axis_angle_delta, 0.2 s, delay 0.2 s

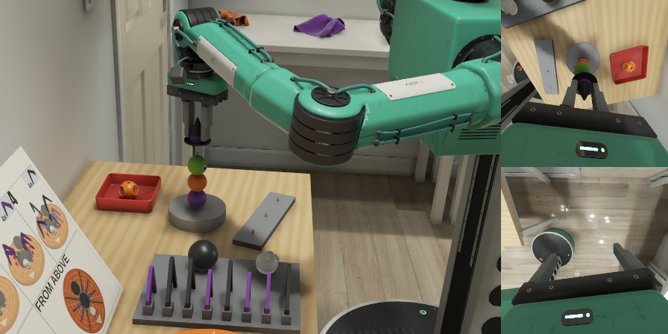R 401 -528 1155, 0 0 -100, 0 -100 0, 110. L 610 76 990, 0 0 -100, 80 -60 0, 28. Base. Camera 692 1273 1493, -14 -89 -43, -99 14 4

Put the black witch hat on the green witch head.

right position: 0.0 0.0 0.0; rotation: -0.76 -0.57 0.33 0.1
left position: 0.3 1.3 -1.0; rotation: 0.12 0.03 0.99 4.5; gripper: 2.0
base: 0.0 0.0 0.0
